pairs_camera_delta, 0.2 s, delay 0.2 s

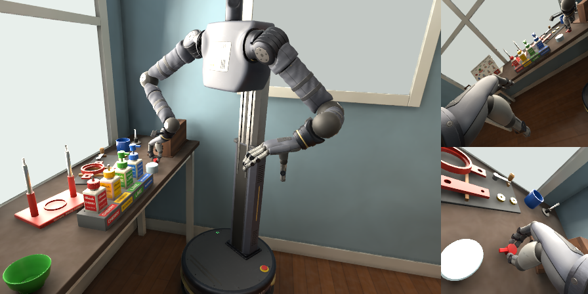R -333 60 1456, -3 94 33, -82 -22 52, 19, tips 15 31 124, 24 65 125, 6 65 125, -10 40 64, -21 39 58. L 133 74 847, -30 89 35, 95 32 -2, 96, tips 15 12 123, 21 -106 124, 4 -106 125, -13 -107 122, -28 -104 102. Base. Camera 1362, 4 -94 -33

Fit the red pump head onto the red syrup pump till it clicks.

R: position x=+1 y=-22 z=-8 grip=-16 thumb thumb_x=+3 thumb_y=+27 thumb_z=-11 index index_x=-3 index_y=-15 index_z=-5 middle middle_x=-1 middle_y=-15 middle_z=-6 ring ring_x=+0 ring_y=+0 ring_z=-4 little little_x=+1 little_y=+0 little_z=-4 | L: position x=+0 y=+0 z=+0 | base forward=+0 left=+0 turn_left=+0.0
